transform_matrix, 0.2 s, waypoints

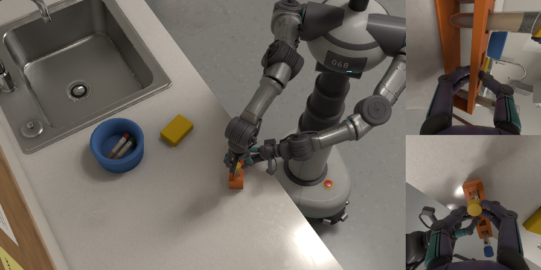R 459 -228 107, 0 0 -100, 2 -100 0, 19, tips 0 -15 96, 8 16 97, -8 15 97. L 395 -227 45, 16 -90 -40, 7 -40 91, 5, tips 0 11 96, 8 -5 96, -8 -5 96. Camera 1126 -137 1387, -49 -14 -86, -25 97 -1
right matrix: 1.000 0.020 0.001 0.459 0.020 -1.000 0.004 -0.228 0.002 -0.004 -1.000 0.107; gripper: 0.019; thumb: 0.000 -0.015 0.096; index: 0.008 0.016 0.097; middle: -0.008 0.015 0.097
left matrix: 0.984 0.073 0.164 0.395 0.179 -0.397 -0.900 -0.227 -0.001 0.915 -0.404 0.045; gripper: 0.005; thumb: 0.000 0.011 0.096; index: 0.008 -0.005 0.096; middle: -0.008 -0.005 0.096

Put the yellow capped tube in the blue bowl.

right matrix: 1.000 0.020 0.002 0.458 0.020 -1.000 0.005 -0.228 0.002 -0.005 -1.000 0.102; gripper: 0.000; thumb: 0.000 -0.003 0.093; index: 0.008 0.007 0.095; middle: -0.008 0.005 0.094
left matrix: 0.984 0.074 0.164 0.395 0.180 -0.401 -0.898 -0.227 -0.001 0.913 -0.407 0.045; gripper: 0.000; thumb: 0.000 -0.014 0.081; index: 0.008 0.015 0.083; middle: -0.008 0.015 0.083
